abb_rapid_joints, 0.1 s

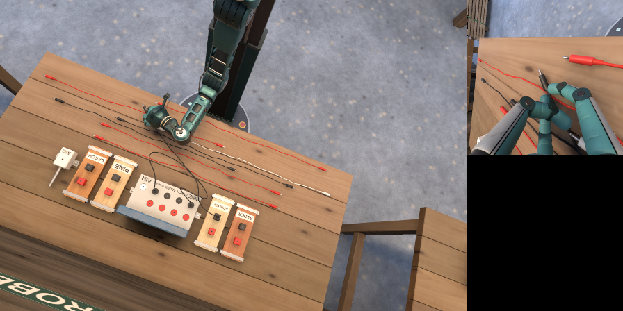R joints 8 3 85 -83 -103 -86, 312 -239 18, -25 -65 -72, 26 67 -69, 22, tips 0 29 107, 12 7 152, -12 7 152. Torso joints 727. Base. Camera 728 119 1194, -31 5 -95, -34 93 16
MoveAbsJ [7.9,2.7,84.8,-83.0,-102.8,-85.8], vmax, fine, tool0;
g_MoveTo 21.9;
Set_thumb [0.0,29.2,106.7];
Set_index [12.4,7.1,151.6];
Set_middle [-12.4,7.1,151.7];
Set_torso [726.5];
Set_base [0.0,0.0,0.0];

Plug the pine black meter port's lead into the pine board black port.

MoveAbsJ [8.0,2.7,84.4,-82.7,-102.6,-85.5], vmax, fine, tool0;
g_MoveTo 10.5;
Set_thumb [0.0,29.2,104.7];
Set_index [-5.7,-2.9,139.6];
Set_middle [5.6,-2.9,140.6];
